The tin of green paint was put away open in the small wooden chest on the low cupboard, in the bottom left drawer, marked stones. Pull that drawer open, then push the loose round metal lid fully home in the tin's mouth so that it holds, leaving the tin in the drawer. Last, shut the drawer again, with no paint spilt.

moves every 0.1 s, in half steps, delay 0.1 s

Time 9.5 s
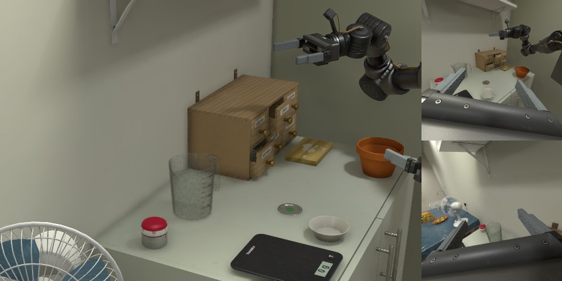C521 R546609683408507461461495592110e628647751 L599631567463507593591522535110e668659472

hold
L500498500
L500494500
Re505504496 L500490500e500490500
Re506506493 L500486500e503484501
R502502499e507508490 L500482500e502480499
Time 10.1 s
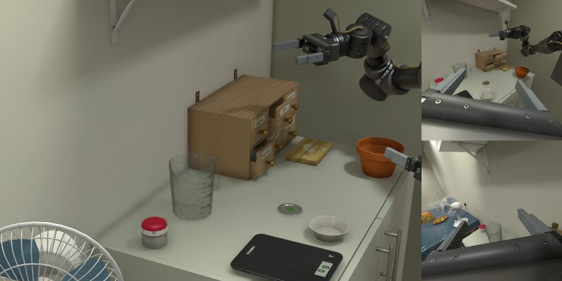C521 R546609683408507461461495592110e628647750 L599630567463507593591522535110e668658472

Re509510490 L502478499e500478500
R500502500e511510486 L500472500e500472500
Re512510484 L500468500e500468500
Re513512481 L500466500e500466500
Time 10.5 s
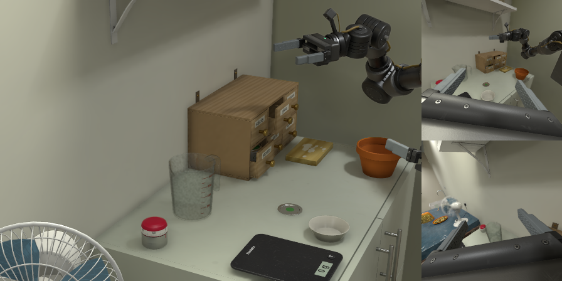C521 R546609683408507461461495592110e630649747 L598624567463507593591522535110e668651472

Re516512478 L502464499e500464500
Re517512475 L500460500e500460500
Re518512472 L500458500e500460500
Re520512471 L500458500e500460500
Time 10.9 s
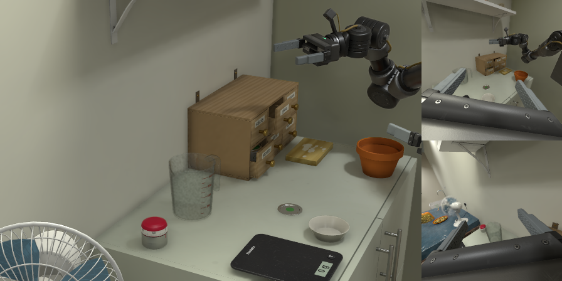C521 R546609683408507461461495592110e633651743 L599616567463507593591522535110e668644472

Re521510469 L500458500e500458500
Re522508466 L500456500e500456500
Re523506464 L502456499e500458500
Re523506464 L502458499e500458500
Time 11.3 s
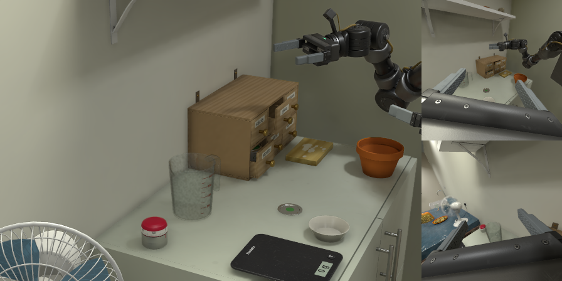C521 R546609683408507461461495592110e637653737 L598607567463507593591522535110e668635472

Re523502464 L500460500e500460500
Re523500464 L500462500e500462500
Re523498464 L500464500e503462501
Re521496464 L500468500e503466501
